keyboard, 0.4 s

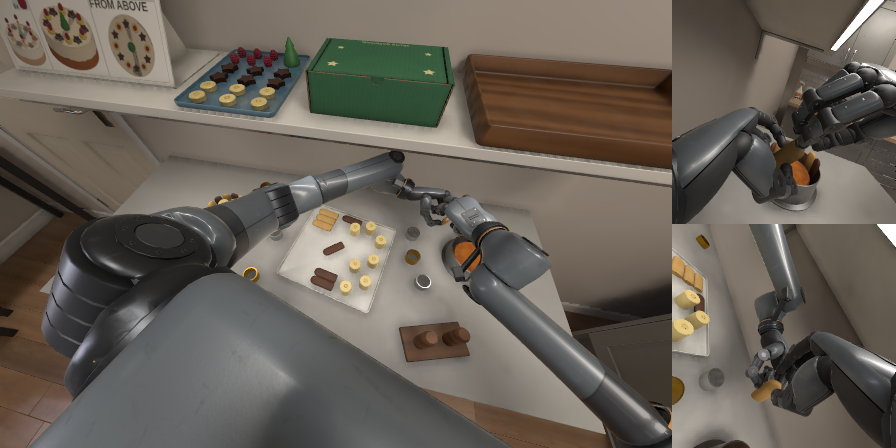R 299 478 341, 26 83 50, -42 -37 83, 23, tips 17 28 123, 25 68 125, 6 66 124, -13 40 67. L 316 527 363, 41 47 -78, -91 25 -33, 12, tips 18 -25 108, 26 -64 109, 6 -44 70, -13 -40 63. Base. Head 30 56. Camera 659, 0 83 56, 100 0 0

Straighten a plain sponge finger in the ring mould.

R> d2 f13 w11 k6 e1 l2 x3 thumb 0 1 0 index 0 -2 0 ring 0 0 -1 L> x3
